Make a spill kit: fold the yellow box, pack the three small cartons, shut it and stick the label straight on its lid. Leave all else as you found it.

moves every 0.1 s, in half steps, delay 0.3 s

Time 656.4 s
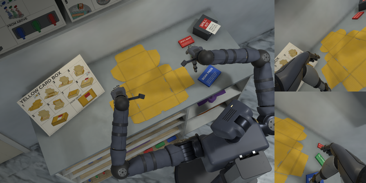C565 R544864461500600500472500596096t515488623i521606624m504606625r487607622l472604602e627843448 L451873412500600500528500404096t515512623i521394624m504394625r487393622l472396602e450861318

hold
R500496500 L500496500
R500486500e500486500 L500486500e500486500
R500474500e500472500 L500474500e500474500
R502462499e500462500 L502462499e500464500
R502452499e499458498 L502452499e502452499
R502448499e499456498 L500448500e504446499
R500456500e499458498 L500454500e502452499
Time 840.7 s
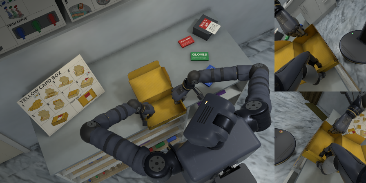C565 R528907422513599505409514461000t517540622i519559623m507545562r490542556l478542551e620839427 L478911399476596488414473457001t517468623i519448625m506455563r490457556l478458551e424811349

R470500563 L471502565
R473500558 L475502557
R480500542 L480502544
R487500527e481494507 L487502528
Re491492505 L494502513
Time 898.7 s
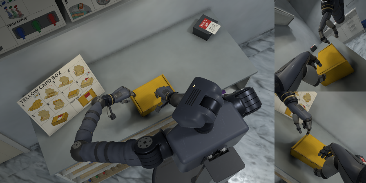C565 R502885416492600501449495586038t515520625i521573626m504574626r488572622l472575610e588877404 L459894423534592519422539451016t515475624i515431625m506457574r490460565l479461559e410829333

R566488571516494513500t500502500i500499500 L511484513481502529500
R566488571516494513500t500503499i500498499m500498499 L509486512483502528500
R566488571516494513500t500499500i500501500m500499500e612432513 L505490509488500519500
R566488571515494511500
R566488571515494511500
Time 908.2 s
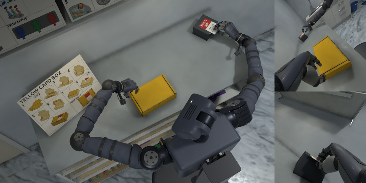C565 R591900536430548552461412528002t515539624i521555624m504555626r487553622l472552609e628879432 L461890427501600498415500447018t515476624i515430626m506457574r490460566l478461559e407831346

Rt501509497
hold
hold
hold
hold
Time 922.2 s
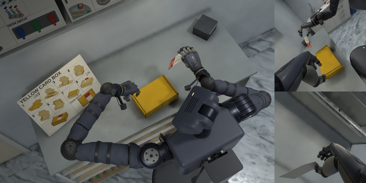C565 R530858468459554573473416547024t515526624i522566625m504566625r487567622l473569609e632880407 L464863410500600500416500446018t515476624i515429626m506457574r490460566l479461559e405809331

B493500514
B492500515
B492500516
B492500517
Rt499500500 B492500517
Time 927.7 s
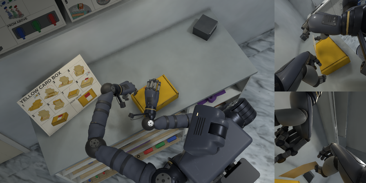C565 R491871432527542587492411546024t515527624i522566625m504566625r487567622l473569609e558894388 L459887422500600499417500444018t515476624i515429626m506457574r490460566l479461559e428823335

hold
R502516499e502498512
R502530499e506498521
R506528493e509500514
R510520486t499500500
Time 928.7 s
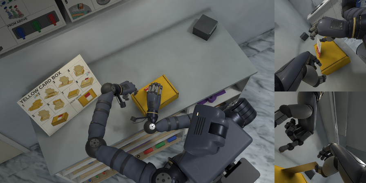C565 R493879429526542587492411546024t515527624i522566625m504566625r487567622l473569609e561894389 L459887422500600499417500444018t515476624i515429626m506457574r490460566l479461559e428823335

R510534486e514510475 L558514534
R508532488t501499500 L573518541
R507530491 L574518542
R504528494 L573518541
R502522495 L570518538
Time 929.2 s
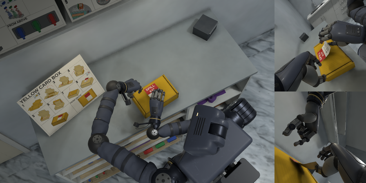C565 R496887424526542587492411546024t514527624i522566625m504566625r487567622l473569609e565897384 L468889427500600499417500444018t515476624i515429626m506457574r490460566l479461559e430824340

R501512497 L558524534
Rt500501500 L544530526
R500500500 L525536514
L508536503
L499522498
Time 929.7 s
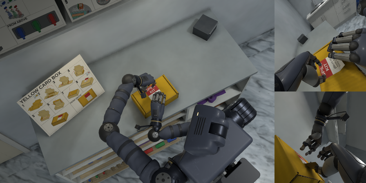C565 R497893423526542587492411546025t515526624i522566625m504566625r487567622l473569609e566898382 L486895438500600499417499444018t515476624i515429626m506457574r490460566l479461559e441827353

hold
Lt500501501
Rt499502500
Rt498502500
Li500498500
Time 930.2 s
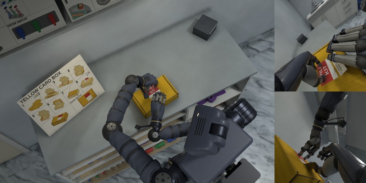C565 R497893423526542587492411546025t516525625i522566625m504566625r487567622l473569609e566898382 L488899439501600500417501444017t515476624i515431625m506457574r490460566l479461559e444830355

Rt498502499
Lt500502500
L497508497t500503501
L499490496500500500500
L506482483t500503501
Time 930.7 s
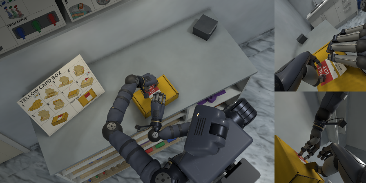C565 R497893422526542587492411546025t515526625i522566625m504566625r487567622l473569609e566898382 L488899439500600500417500444017t515475624i515430625m506456574r490460566l479461559e444830355

L524482461t500501500
L528502455t500499499i500501500
L515526473
L503534492
Rt500499500
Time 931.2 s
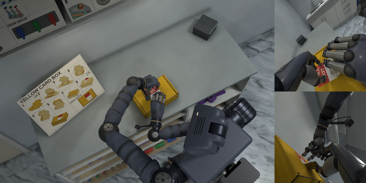C565 R497893423526543587492411546023t514528624i522566625m504566625r487567622l473569609e566898382 L491896434500600500417500444021t515478625i515429625m506456574r490460566l479461559e441827353

R501502497 Lt500496500i500502500
R505502492 Lt500492499i500506499m500500498r500499498l500500499
R508502486t500501500 Lt501487498i501511498m500500497r500500497l501500497
R510502486 Lm500500497
R510502486 Lt501489498i501505499m500500497r500500497l501499497
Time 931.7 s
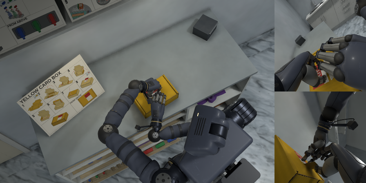C565 R498893422526542587492411546024t514527624i522566625m504566625r487567622l473569609e566898382 L492899432500600500418500443020t515478624i515430625m506456574r490460566l479461559e440827352

R510502488 Lt500502501i499490502m500500502r500500502l500500502
R509502490 L505516502t499503501m500500502
Lr499499503l500500503
Li499494501m500500502r499500502
Li499494501r500500501l500500501
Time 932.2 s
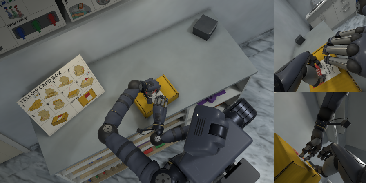C565 R500893417526542587492411546023t515527624i522566625m504566625r487567622l473569609e569899380 L492899431499600500418499443014t516476624i516436624m507457572r491460564l479461557e440827352

Li499494501
Li499494501
Lt499500500i499493501
R498502505
R498504505 Li499493501
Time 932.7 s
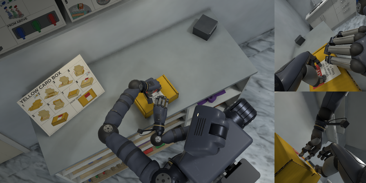C565 R501893417526542587492411546023t515527624i522566625m504566625r487567622l473569609e569899379 L492899432500600500417500443018t515477624i516432625m507457574r490460566l479461560e440827352

hold
Li498493501
Li498492501
R504498505t500495500i499505500m500504500r500505500l500505500
R521478511t500487500i499513500m500513500r500511500l500511500e524506491
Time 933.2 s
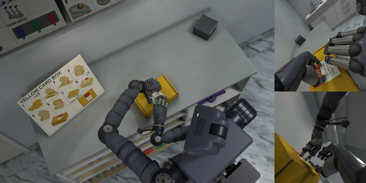C565 R500893417526542587492411546023t515527624i522566625m504566625r487567622l473569609e569899379 L492899431500600500418500443018t515477624i515431625m507457575r490460566l479461560e440827352

R543460518497498499500t501480500i500520500m500516500r500518500l499520500e547510478 Li499492502
R558456529496494501500t501482500i500518500m500517500l500516500e568510483
R564460540495486504500m500512500r500512499e580506508 Lt499500501
R564470550491478505500t500495500l501502499
R561482558489472506500l500502499 L500514500
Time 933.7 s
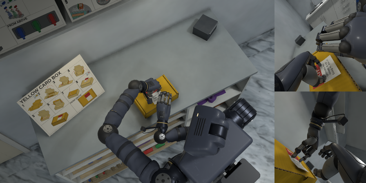C565 R507887419525544586492412547054t515512624i521582626m504580625r487581622l472586610e574900377 L492899431500600500417500444019t515477624i515431625m507457575r490460566l479461560e440827352

R560488561488470509500 L500498500t499500500i499492501
R557490560488470509500 L503482497
R556488558488470509500e619448564 L513476484t500500499i500498499
R557488555488468509500e623428571 L523480465i501505499
R559488554488468509500e627408569 L525496458t501500500i501506499
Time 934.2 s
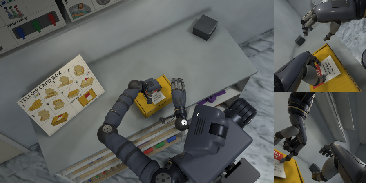C565 R523881434502553585486416552070t515504624i521589626m504589625r487590621l473588609e600899385 L492898431500600500417500444021t514476625i514424627m507457575r490460566l479461560e439827351

R559488554488470507500e624384568 L523510464
R556488558488470507500 L511528479
R551490555489472506500 L502538493i500501500
R532494533493482505500 L500528500
hold
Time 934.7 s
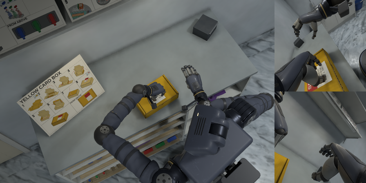C565 R537878449474561574475421556070t515504624i521589626m504590625r487590621l473588609e634877404 L498897423500600500417500444019t515476625i515429626m507457574r490460566l479461560e437822349

hold
L497512499
L497492499
L494466496
L479444491
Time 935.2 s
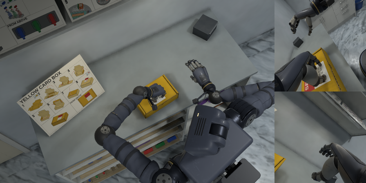C565 R542877454464563568471423557070t515504624i521589626m504590625r487590621l473588609e647854412 L498899423500600500417500444019t515477625i515430625m507457575r490460566l479461560e437824349

R502498499 L459442481
L438452472
L423464467
L418468465
L416468464
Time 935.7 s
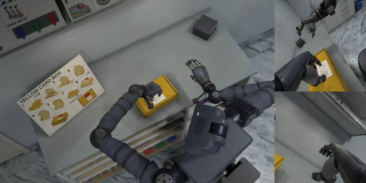C565 R543877455464563569471423557070t515504624i521589626m504590625r487590621l473588609e647854412 L492889420500600500417500444019t515476625i515429626m507457575r490460566l479461560e433818344

L417468463
L425470466
L454482479
L483494494
hold
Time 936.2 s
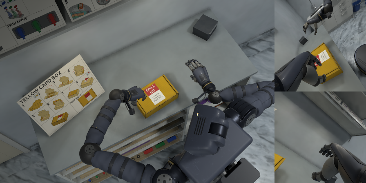C565 R542877455464563568471423557070t515504624i521589626m504590625r487590621l473588609e647854412 L469880410500600500417500444019t515476625i515429626m507457575r490460566l479461560e424815327

hold
hold
hold
R499498496 L499502498
R499498496
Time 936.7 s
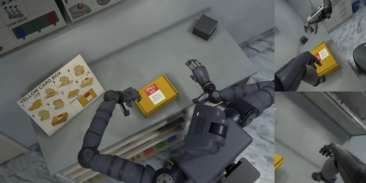C565 R542878455464563568471423557070t515504624i521589626m504590625r487590621l473588609e647854412 L465878409500600500417500444019t515476625i515429626m507457575r490460566l479461560e422815323

hold
hold
hold
hold
hold
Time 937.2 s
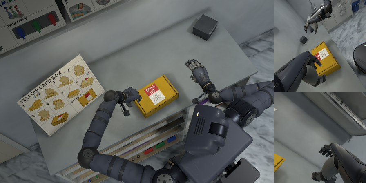C565 R542877454464563569471423557070t515504624i521589626m504590625r487590621l473588609e647854412 L465878408500600500417500444019t515476625i515429626m507457575r490460566l479461560e422815323

hold
hold
hold
hold
hold
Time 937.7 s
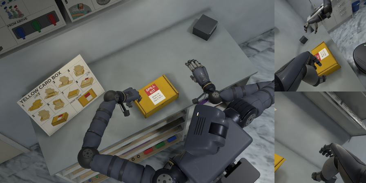C565 R542877454464563569471423557070t515504624i521589625m504590625r487590621l473588609e647854412 L465878408500600500417500444019t515476625i515429626m507457575r490460566l479461560e422815323

hold
hold
hold
hold
hold
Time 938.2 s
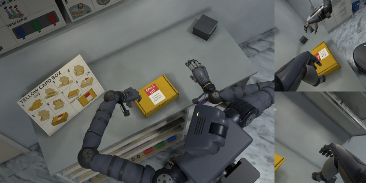C565 R542877454464563569471423557070t515504624i521589626m504590625r487590621l473588609e647854412 L465878408500600500417500444019t515476625i515429626m507457575r490460566l479461560e422815323

done
